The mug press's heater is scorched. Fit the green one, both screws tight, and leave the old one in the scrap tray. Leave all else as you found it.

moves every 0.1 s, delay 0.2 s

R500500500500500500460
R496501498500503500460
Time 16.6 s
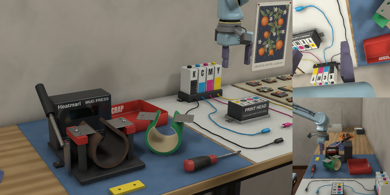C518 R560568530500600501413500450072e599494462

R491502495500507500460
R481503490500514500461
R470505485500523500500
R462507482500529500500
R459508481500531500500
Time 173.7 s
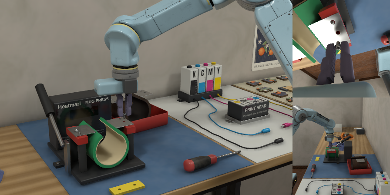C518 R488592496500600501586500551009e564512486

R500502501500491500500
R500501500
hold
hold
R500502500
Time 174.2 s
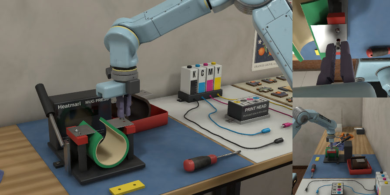C518 R488593497500600501576500565009e564513488

R500503500
R500505500
R500505500
R500505500
R500504500
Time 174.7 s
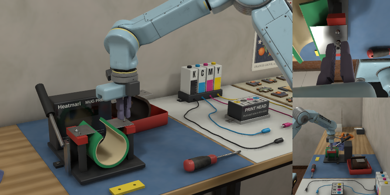C518 R488595497500600501576500565009e563514488

hold
hold
R501501500499512500500
R501501499499526501500
R501502499500538500500
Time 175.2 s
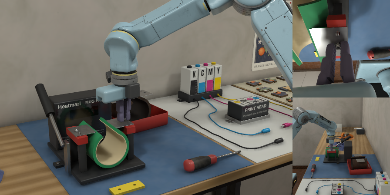C518 R488596497499600500580500559009e563514488

R501502498500547500500
R500502498500553500500
R500502498500553500500
R499502498500553499500
R499502498500553499500
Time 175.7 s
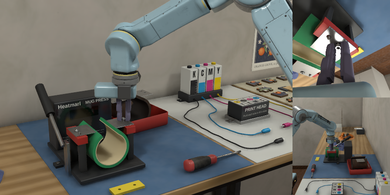C518 R488596496498600500597502478009e562511482

R499502498500554500500
R498502498500554500500
R498502499500555499500
R498502499500556499500
R498502500500556500500
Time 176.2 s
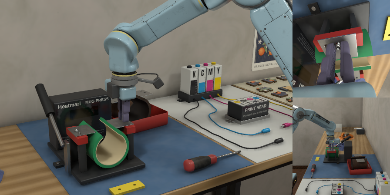C518 R487596495499600500533501405009e559510475

R498502500500555500500
R498502501500555499500
R498502501500555499500
R498502502500555500500
R499502502500556500500
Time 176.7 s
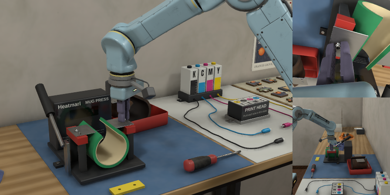C518 R486596495499600501434500425009e555511468

R499502502500555500500
R500502503499556500500
R500502503499558500500
R501502503500557500500
R501502502500558500500
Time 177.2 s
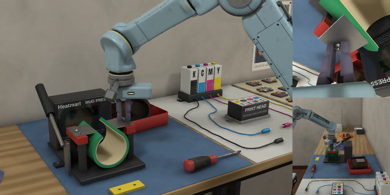C518 R486596496500600500402500520009e551512461

R502502502500559500500
R502502502500558500500
R503502501500559500500e490506481
R503502501500558500500
R503502500500558500500
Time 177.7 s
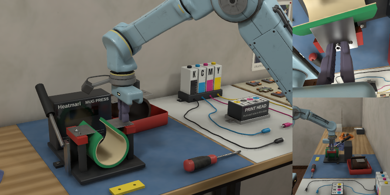C518 R487596497499600500474500596009e547513453

R503502500500558499500
R502502500500547499500
R502501500500535500500
R501500500501520500500
hold
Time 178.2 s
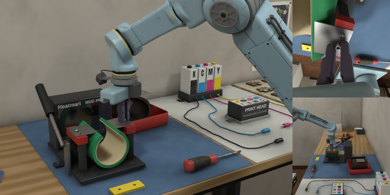C518 R488596497499600499561501579009e543517444

R500499500500501500500
hold
hold
R501499501500500500510
R502498502500498500508
R502496503500488500500
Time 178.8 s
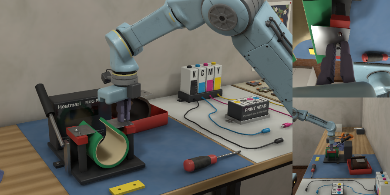C518 R488596497499600500566501575010e543517443

R499496502500475500500
R497498501500460500500
R497499501500449500500
R496500500500445500500
R496500499500444500500
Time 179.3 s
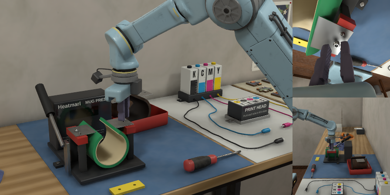C518 R488595498499600500514500599017e546514449

R496500499500442500500
R497500499500444500500
R497500497500443500500
R498500497500442500500
R498500497500443500500
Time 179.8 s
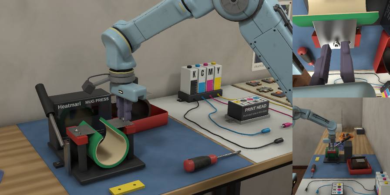C518 R486595497499600500420499559017e550512458

R499500496500444500500
R500499496500443500500
R501500496500443500500
R502500497500443500500
R503500497500444500500
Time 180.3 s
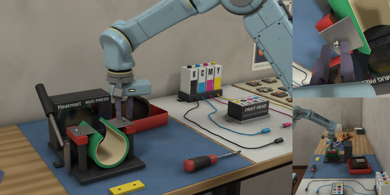C518 R485595495499600500410499456017e554511465

R503500498500445500500
R503500498501445500500
R504500499501446500500
R504500500500447500500
R504500501500446500500
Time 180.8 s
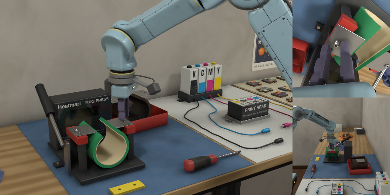C518 R487595494499600501493501400017e558510471

R504500501500446500500
R503500502500445500500
R502500503500446500500
R502500503500446500500e504501510
R502500503500446500500
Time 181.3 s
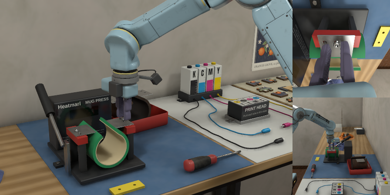C518 R489594495499600501582501443017e562510479

R500501503500447500500
R500501504500449500500
R499500504500449500500
R499502504500447500500
R498504503500449500500
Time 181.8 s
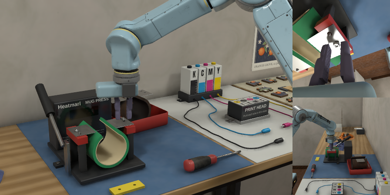C518 R489595497499600501592501539017e563512485

R498504502500460500500
R498503501500471500500
R499502500500486499500
R499501498500496499482
R499500498
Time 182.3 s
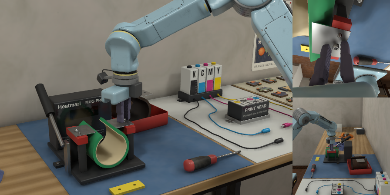C518 R488596498499600501549500587017e564515491

R499500499
hold
hold
hold
R500500501500504501500
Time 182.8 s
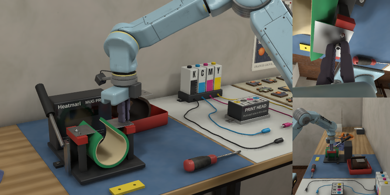C518 R488596497500600501549500587009e563515491

R501500500500514501500
R501500500500527500500
R501500499500541500500
R501500499500550500500
R501500498500554500500
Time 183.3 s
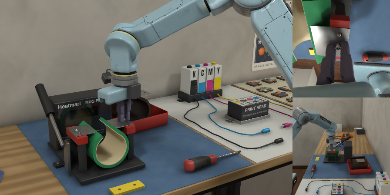C518 R488596497499600500578501562009e563514488

R501500498500555500500
R501500498500554500500
R500500498500554500500
R500500498500554499500
R500500498500554499500
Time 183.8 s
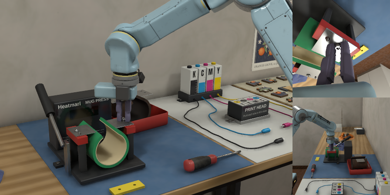C518 R488596495499600500594501465009e561511480

R499500499500554499500
R499500499500554499500
R499500499500554499500
R499500500500554500500
R499500500500554500500
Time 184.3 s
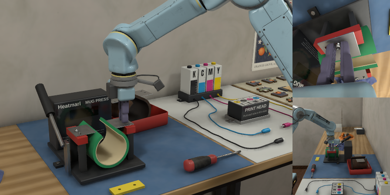C518 R487596495499600500518500402009e558510473

R499500500500555499500
R499500501500555499500
R499500501500555499500
R499500501500556499500
R500500502500558500500
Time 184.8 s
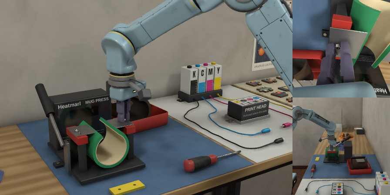C518 R486597495499600501425500434009e554511467

R500500502499557500500
R501500502499556500500
R501500502500556500500
R501500502500557500500
R502500502500557500500
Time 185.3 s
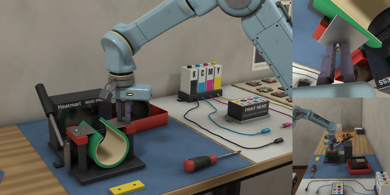C518 R486597496499600501407499536009e551512460

R502500501500557500500
R502500501500557500500
R503500501500557500500
R503500500500557500500
R503500500500556500500
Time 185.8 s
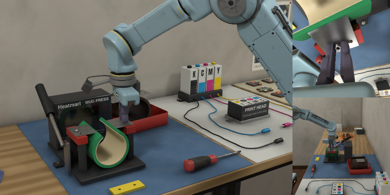C518 R487597497500600500489500599009e547514452

R502500500500549500500
R502500500500538500500e492507484
R501500500500524500500
R501500500501510500500
hold
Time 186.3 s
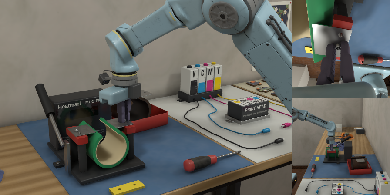C518 R488597497499600500564501577009e543517444

R501500501500500500500
hold
R501500501500500500510
R501498502500500499508
R501497503500493499500
R500496502500482500500
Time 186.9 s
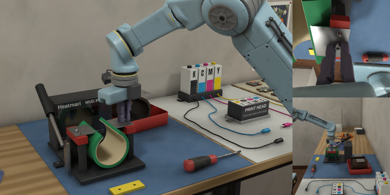C518 R488596497500600500566500575017e543517443

R499496501500468500500
R497498501500453500500
R496499501500445500500
R496500500500444500500
R496500499500443500500
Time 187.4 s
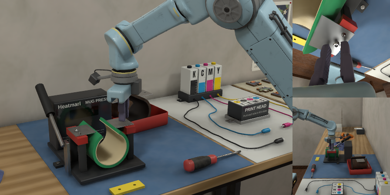C518 R487595498500600500504500600017e546514450

R496500499500443500500
R497499498500444500500
R498499497500443500500
R498500496500444499500
R499501496500443499500
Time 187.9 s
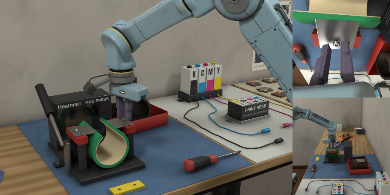C518 R486595497499600501414499550017e550512459

R499500496500443500500
R501500497500443500500
R501500496500443500500
R502500497500444500500
R503500497500444500500
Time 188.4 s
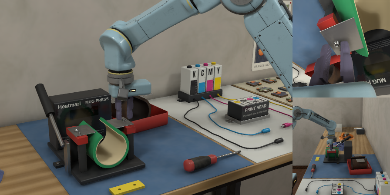C518 R485595495499600501415500447017e554511466

R504500498500445500500
R504500499500446500500
R503500499500447500500
R503500500500446500500
R504500501500446500500
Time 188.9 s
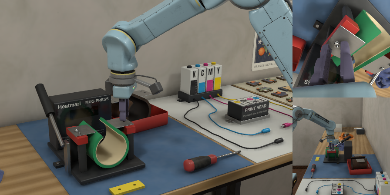C518 R487595494499600500504500400017e558510472

R504500502500446500500
R503500502500446500500
R502500503500446500500
R502500504500445500500
R501500504500447500500e503502511
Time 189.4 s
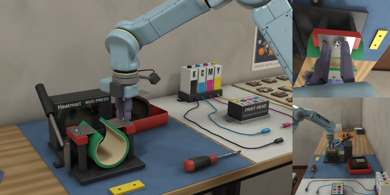C518 R489595495499600500588501452017e562510480

R500500503500448500500e503503510
R499500503500447500500
R499502504500448500500
R498503503500447500500
R498504502500453500500
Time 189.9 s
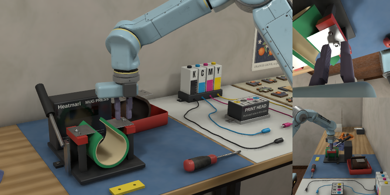C518 R489595497499600501588500548017e563513487

R498504502500464500500
R499503501500479500500
R499501498499492500482
R499500498
hold
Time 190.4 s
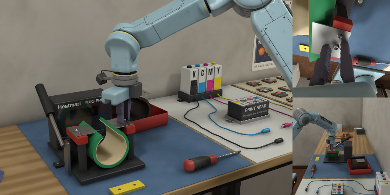C518 R488597497499600500549500587017e564515491

hold
hold
R500500500501509500500
R501500500501521500500
R501500500500535500500
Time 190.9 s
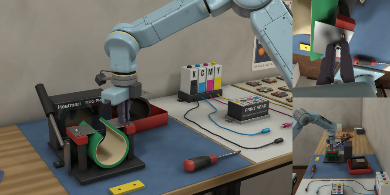C518 R488597497499600500553500585010e563515491

R502500499500547500500
R501500499500552500500
R501500499500554500500
R501500498500555500500
R500500498501555500500
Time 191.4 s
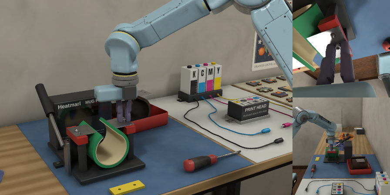C518 R488597496499600500599501516010e562512485

R500500498500555499500
R500500499500554500500
R499500499500554500500
R499500499500555499500
R499500499500555499500
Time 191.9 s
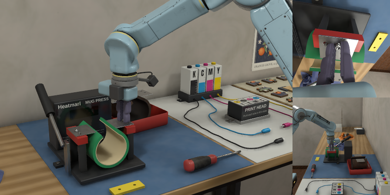C518 R488597495498600500565501424010e560511477

R499500500500554499500
R499500500500554499500
R499500501500555499500
R499500501500554500500
R499500501500556500500
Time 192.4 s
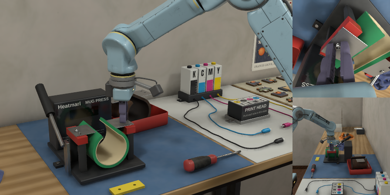C518 R487597495499600500468500405009e556511470

R499500502500557499500
R500500502500557499500
R500500502500556500500
R500500502500556500500
R501500502499557500500
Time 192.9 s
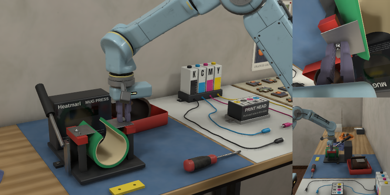C518 R486597496499600501402499483009e553511463

R501500502499558500500
R502500502500556500500
R502500502500557500500
R502500501500557500500
R503500501500557500500
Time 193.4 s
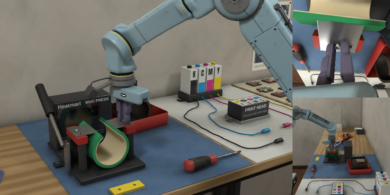C518 R486597497499600500439499579009e549513456

R503500501500556500500
R503500500500556500500
R503500500500554500500e489508480
R502500500500545500500
R502500500500532500500
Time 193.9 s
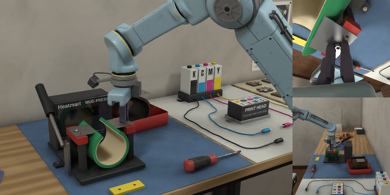C518 R488597497499600500540501592010e544516447

R501500500500517500500
hold
hold
R501498502500500499510
R502497503501498499508
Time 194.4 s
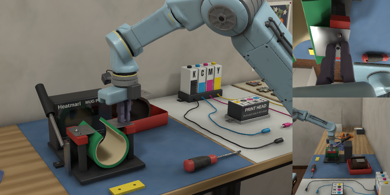C518 R488597497499600500566501575010e543517443

R501495503501488500500
R499496501500475500500
R497498501500460500500
R496499501500449500500
R496500500500444500500
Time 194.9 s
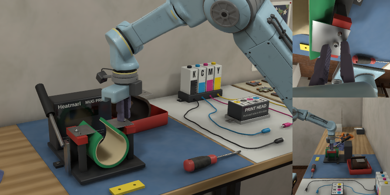C518 R488595498500600501535500594018e545515447

R496500500499444500500
R497500499499444500500
R497500498500443500500
R497500497500444500500
R497500497500443500500
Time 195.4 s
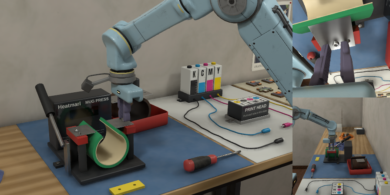C518 R486595497499600500434499575018e549513456

R498500497500443500500
R500499496500444500500
R501500496500444500500
R501500496500443500500
R501500497500444500500
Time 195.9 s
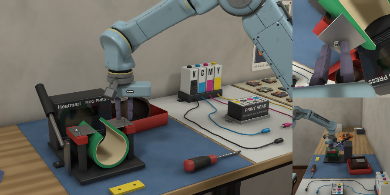C518 R485595496499600500403499477018e553511464

R502500497500443500500
R503500497500444500500
R504500498500446500500
R504500499500446500500
R504500500500446500500
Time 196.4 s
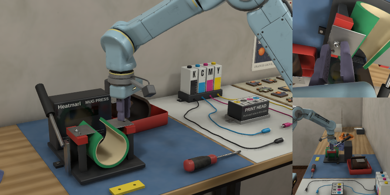C518 R487595494499600500473500404018e557510471

R504500501500446500500
R503500502500447500500
R503500502500447501500
R503500502500446501500
R502500503500447500500
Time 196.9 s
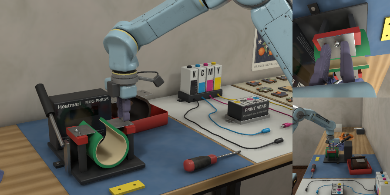C518 R488595495499600500569501428018e561510477

R501501504500445499500
R501500504500446500500
R500500503500446500500e503503511
R499501503500446500500
R498502503500446500500
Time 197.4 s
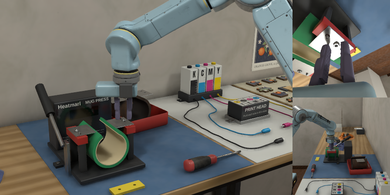C518 R489595496500600501598500522018e563512485

R498503504500450500500
R498503502500460500500
R498503501499473500500
R499502499499487500500
R499501498500497500482
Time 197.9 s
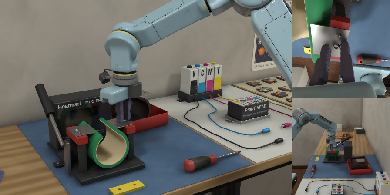C518 R488596498499600501551500586018e564515491

hold
hold
hold
hold
hold
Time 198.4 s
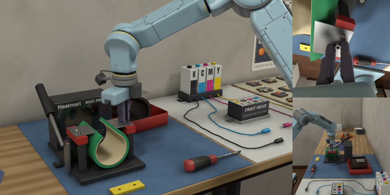C518 R488596497499600501549500587009e563515491

R500500501500504500500
R501500501500515500500
R501500500500529500500
R501500499500543499500
R502500499500551499500
